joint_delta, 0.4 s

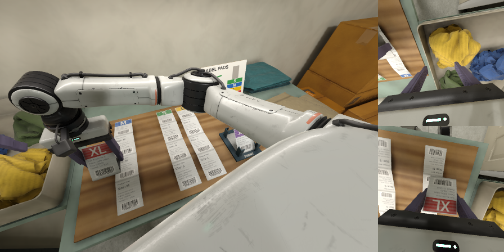R joints 79 -1 -76 77 75 -100 88, 454 64 96, 1 1 -100, 23 97 1, 78. L joints 103 53 -96 95 88 -76 29, 570 274 180, 33 -8 -94, 23 97 0, 88. Torso joints 337. Camera 135 -43 503, 55 -36 -76, -55 -83 0

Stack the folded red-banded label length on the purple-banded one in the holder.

R507688488737566493558497 L501499500500500499500500
